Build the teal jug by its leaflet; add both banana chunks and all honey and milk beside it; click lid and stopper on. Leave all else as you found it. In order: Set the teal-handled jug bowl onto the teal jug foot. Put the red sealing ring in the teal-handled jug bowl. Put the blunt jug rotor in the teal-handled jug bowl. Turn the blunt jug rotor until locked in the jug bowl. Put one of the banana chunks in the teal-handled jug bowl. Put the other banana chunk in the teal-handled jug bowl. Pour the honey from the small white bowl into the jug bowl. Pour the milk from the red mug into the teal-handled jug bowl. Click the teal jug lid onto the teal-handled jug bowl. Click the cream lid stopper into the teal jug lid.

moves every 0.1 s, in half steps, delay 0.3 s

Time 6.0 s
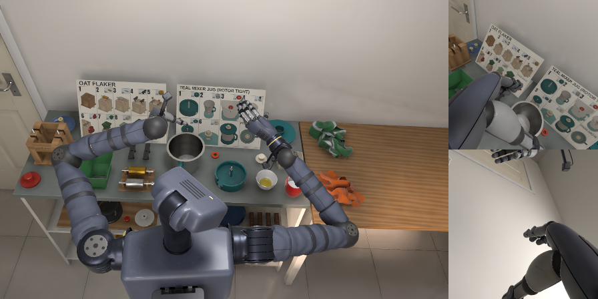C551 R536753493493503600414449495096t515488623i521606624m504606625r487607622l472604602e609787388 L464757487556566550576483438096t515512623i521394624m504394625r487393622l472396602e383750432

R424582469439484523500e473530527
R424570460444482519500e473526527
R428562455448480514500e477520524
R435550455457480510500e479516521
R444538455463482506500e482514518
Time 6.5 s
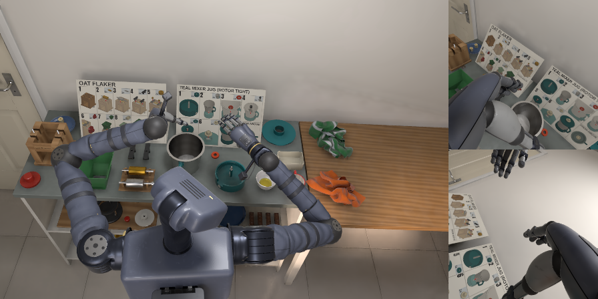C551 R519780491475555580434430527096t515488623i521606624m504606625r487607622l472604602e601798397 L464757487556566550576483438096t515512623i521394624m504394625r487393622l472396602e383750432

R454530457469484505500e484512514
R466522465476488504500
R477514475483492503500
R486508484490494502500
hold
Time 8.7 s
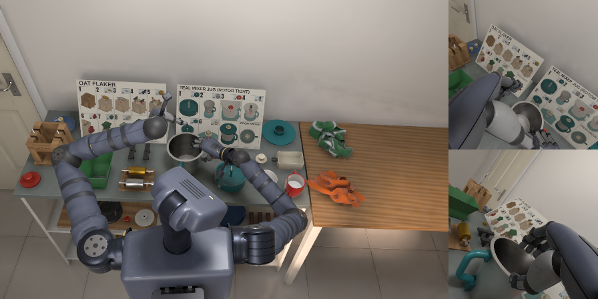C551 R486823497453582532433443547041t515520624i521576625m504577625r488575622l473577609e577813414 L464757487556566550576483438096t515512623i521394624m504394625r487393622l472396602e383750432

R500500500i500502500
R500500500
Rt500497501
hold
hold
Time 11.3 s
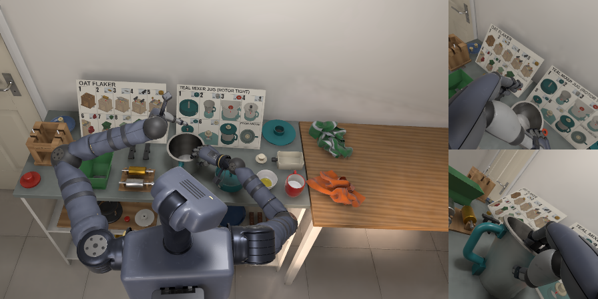C551 R484841502453582533433443547016t515531625i521564625m504562625r488563622l472565609e570819413 L464757487556566550576483438096t515512623i521394624m504394625r487393622l472396602e383750432

Rt500500499i500495500m500495500r500494500
Ri500495500m500496500
Rt501511496i500496498m500498498l500498499
Rt503529488i499487494m500495496l500497499
Rt504537482i499484492m501493495r501495498
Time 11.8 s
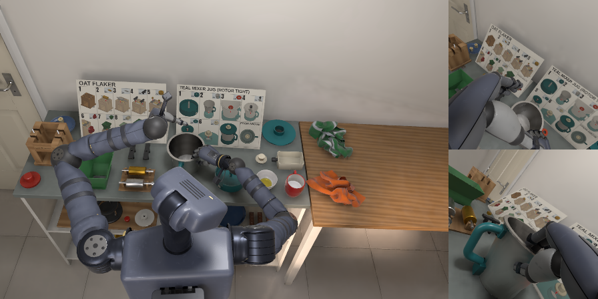C551 R484841502453582533433443547003t515537625i521558626m504553626r488553622l472563610e570819413 L464757487556566550576483438096t515512623i521394624m504394625r487393622l472396602e383750432

Rt504536481i499483492m501492496r501493497
Rt504538478i499480491m501490495r501492496l501497500
Rt504538477i498479489m500490494
Rt504538476i499478489l500497500
Rt504540474i499476488m499489494
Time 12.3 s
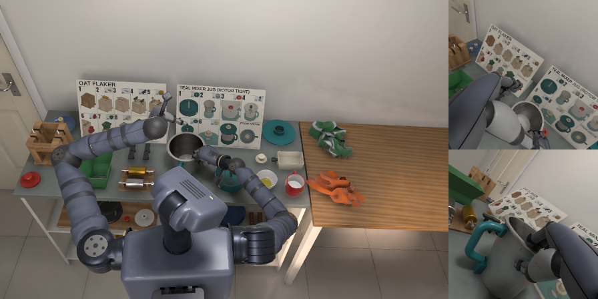C551 R484842502453582532432443547000t516542623i521556625m505551624r488552622l472562609e570819413 L464757487556566550576483438096t515512623i521394624m504394625r487393622l472396602e383750432

Rt504542472i498475487m500489494l500498499
Rt504541472l501498499
R501494498
R499492497
Rt503540473
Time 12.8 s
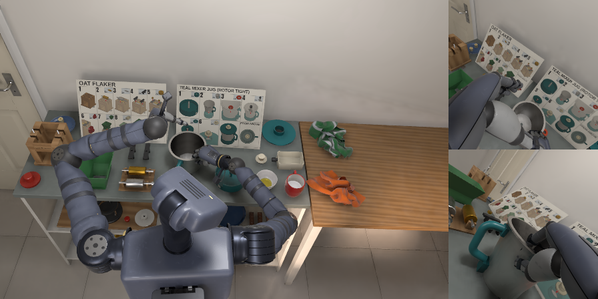C551 R484842502454583532432444547000t517543623i520556625m502550624r487549621l473558609e570819413 L464757487556566550576483438096t515512623i521394624m504394625r487393622l472396602e383750432

hold
hold
R501488498
R501480498t502540473i500474486m503489493
R502468496
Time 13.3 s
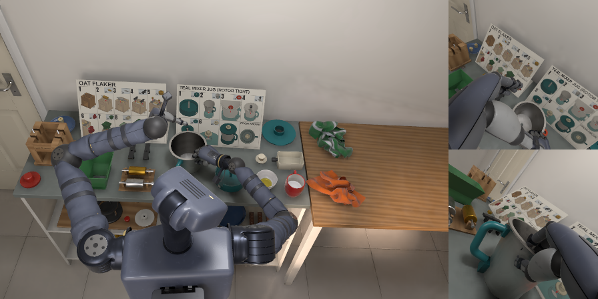C551 R484842502454583532432444547000t518543623i520556625m502550624r488549621l473557608e570819413 L464757487556566550576483438096t515512623i521394624m504394625r487393622l472396602e383750432

R505452494501502503500
R517438488503508504500t500540474m500490494
R527432482503514504500
R538432472503520504500
R546436465502524501500
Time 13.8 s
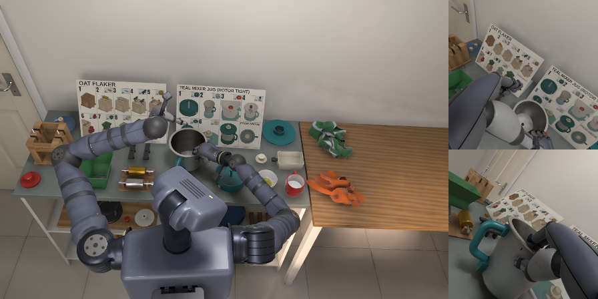C551 R485834502454583533433444548000t518543623i520556625m506550624r488549621l473557608e572817414 L464757487556566550576483438096t515512623i521394624m504394625r487393622l472396602e383750432

R554442462502526501500
R559448462501526503500
R563458460501526503500
R566466457502526501500t498540474m497489493r501496498
R570474454502526501500
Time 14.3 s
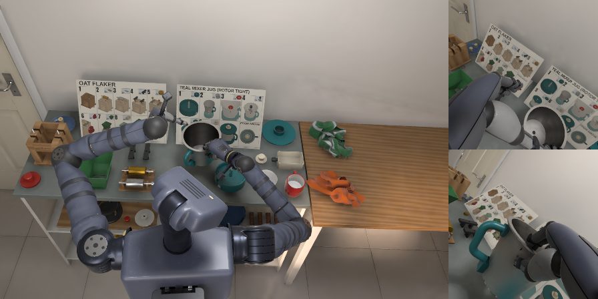C551 R498817494462582542445443561000t518543623i520556625m508550624r488548621l473557608e581816406 L464757487556566550576483437096t515512623i521394624m504394625r487393622l472396602e383750432

R570482454502526501500
R565490459502524501500
R556494463502520501500
R542496474503514499500
R526498484501510498500
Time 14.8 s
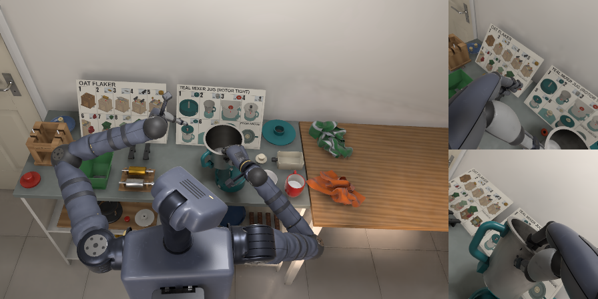C551 R517810482473582551462443573000t518543623i521556625m508550624r488549621l473557608e590817390 L464757487556566550576483437096t515512623i521394624m504394625r487393622l472396602e383750432

R511498492
hold
Rt497539474m497488492
hold
hold
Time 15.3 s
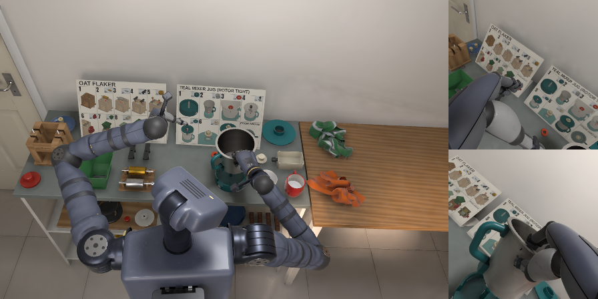C551 R525810478478582553470443576000t518543623i521556625m508550624r488549621l473557608e593817380 L464757487556566550576483438096t515512623i521394624m504394625r487393622l472396602e383750432

hold
R501498498504500500500
hold
R499498497
hold
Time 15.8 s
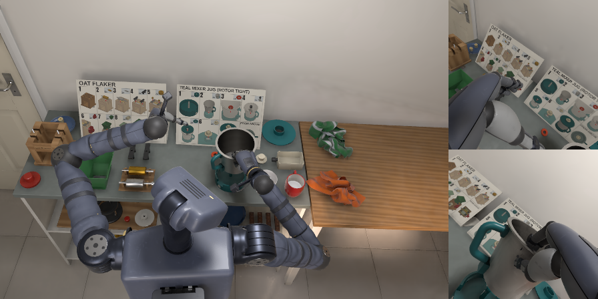C551 R525810478478582552469443577000t518543623i520556625m506550624r488549621l473557608e593817380 L464757487556566550576483438096t515512623i521394624m504394625r487393622l472396602e383750432

Rt496539475i499474486m499488493r501495498
hold
R502496496
R502498496502496501500m502491495
R502502496501490503500
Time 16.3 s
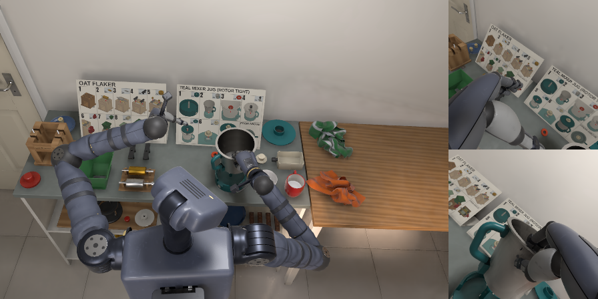C551 R525810478479582553469443576000t517543623i520556625m505550624r488549621l473557608e593817379 L464757487556566550576483438096t515512623i521394624m504394625r487393622l472396602e383750432

R504506497501486503500
R507510499502484501500
R507512499501482503500e530462493
R505520498501484503500
R504528497504488502500
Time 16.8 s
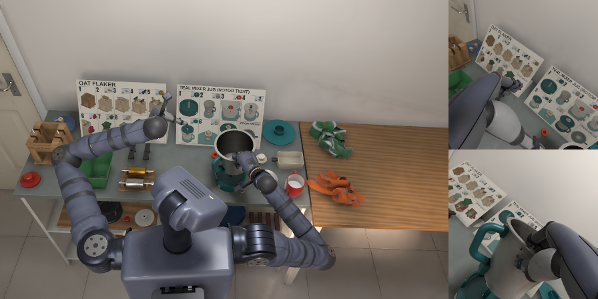C551 R526812477474582550464443574000t517543623i520556625m503550624r488549621l473557608e597813378 L464757487556566550576483438096t515512623i521394624m504394625r487393622l472396602e383750432

R502536496504494502500
R501542498
R501542498
R499538497
R499530497502500501500
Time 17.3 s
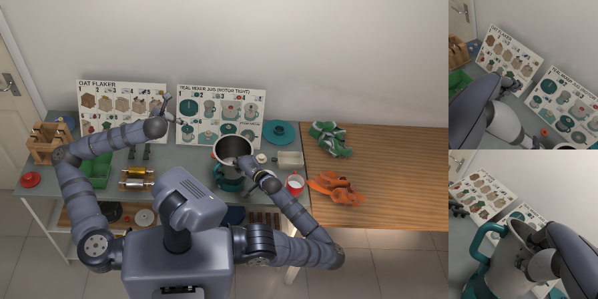C551 R527820477468582547456443570000t517543623i520556625m503550624r488549621l473557608e603806376 L464757487556566550576483438096t515512623i521394624m504394625r487393622l472396602e383750432

R499522497
R499518497
R501516498m502490494r501496498
R501512498
R501508498
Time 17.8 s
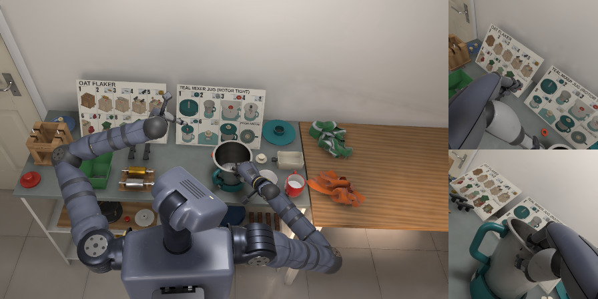C551 R527830477468582546456443570000t517543623i520556625m503550624r488549621l473557608e601809374 L464757487556566550576483438096t515512623i521394624m504394625r487393622l472396602e383750432

R499502497r500495497
R499498497
hold
hold
R501498498500500500500t497521490i500486494m502494497r501498499
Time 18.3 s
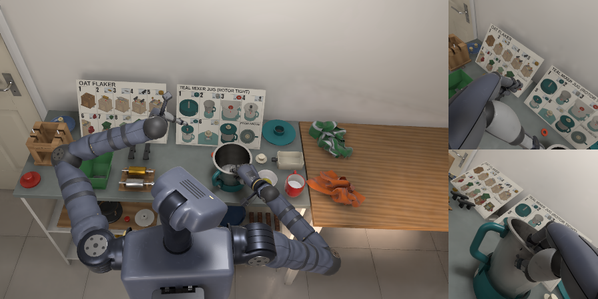C551 R527834477467582547457443570000t517543623i520556625m502550624r488549621l473557608e600810373 L464757487556566550576483438096t515512623i521394624m504394625r487393622l472396602e383750432

Rt501500500i500499500m500499500r501500500
Rt500499500i500501500m500501500r500501500l500502500
Rt499498500i499502500m499503500r500503500l500503500
Rt499497499i500503499m499504499r499504500l500505500
Rt498492500i500507499m499511500r499510500l500508501
Rt498483501i501516500m500515501r499515501l499515501
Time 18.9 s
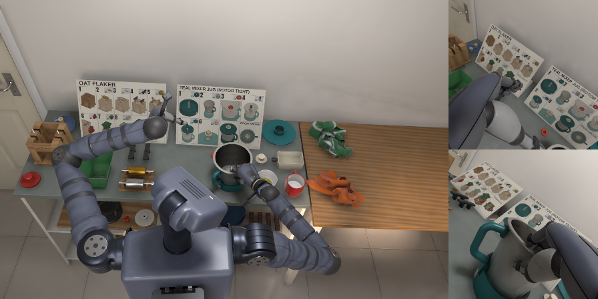C551 R527834477468582546457443570000t518541624i521559625m502551624r488550621l473558608e600810374 L464757487556566550576483438096t515512623i521394624m504394625r487393622l472396602e383750432

Ri501515500m501512501r500517501l498510501
Ri500506501m501509501r500510500l500506500
Ri500497500m502505500r501505500
Rm502503500
Rr501501500
